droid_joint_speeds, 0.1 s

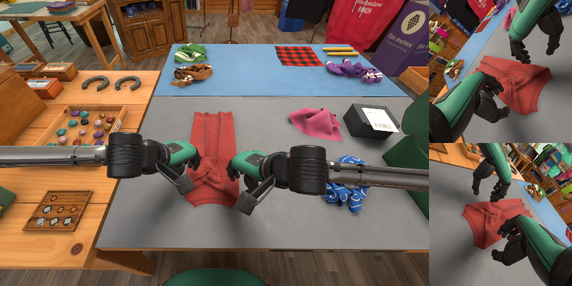R joints 72 60 -89 141 37 -63 55, 355 -69 70, 0 0 -100, 83 56 0, 38, tips 15 21 124, 21 73 125, 4 73 125, -12 74 121, -28 76 109. L joints 90 58 -105 136 40 -57 62, 385 73 74, 1 0 -100, -85 53 -1, 38, tips 15 -20 124, 21 -73 126, 4 -74 125, -12 -74 121, -28 -76 109. Torso joints 250. Base. Head 0 43. Camera 133 0 498, 65 0 -76, 0 -100 0

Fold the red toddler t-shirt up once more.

[-0.16, -0.14, -0.06, -0.03, -0.33, -0.20, 0.35, 0.61, 0.000, 0.000, 0.000, 0.000, 0.000, 0.000, 0.000, 0.000, 0.000, 0.000, 0.000, 0.000, 0.000, 0.000, 0.000, -0.22, -0.06, -0.04, 0.16, -0.42, -0.27, 0.45, 0.60, 0.000, 0.000, 0.000, 0.000, 0.000, 0.000, 0.000, 0.000, 0.000, 0.000, 0.000, 0.000, 0.000, 0.000, 0.000, 0.000, 0.000, 0.000, 0.00, 0.00, 0.00]
